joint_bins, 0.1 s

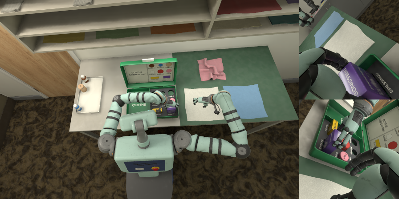R joints 117 134 -84 122 164 -89 -24, 367 -380 181, 0 0 -100, 46 89 0, 48, tips 13 9 104, 18 69 106, 3 70 105. L joints 102 15 -58 99 100 -84 36, 390 -195 97, 0 0 -100, 1 100 0, 57, tips 13 -6 104, 17 -75 105, 4 -75 105. Torso joints 102. Base. Camera -11 -97 1209, 40 5 -92, -4 -100 -7

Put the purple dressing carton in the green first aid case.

128 128 128 128 128 128 128 153 128 128 128 128 128 128 128 128 128 127 128 127 128 126 129 127 132 128 128 128 128 128 128 128 128 128 128 128 128 128
